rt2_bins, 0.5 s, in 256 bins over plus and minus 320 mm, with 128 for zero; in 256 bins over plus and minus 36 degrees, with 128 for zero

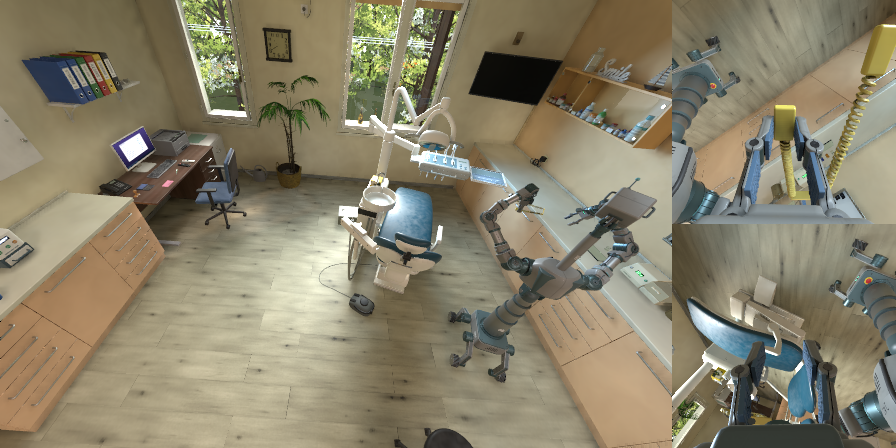R 443 -159 1347, 23 33 -92, -90 -28 -32, 45. L 443 176 1358, 27 -23 -93, 90 -29 33, 23. Base. Camera -1328 1154 2419, 72 18 -68, 29 -95 6

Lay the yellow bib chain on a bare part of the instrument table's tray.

0 128 128 128 128 128 128 136 128 128 128 128 128 128 255 131 117 112
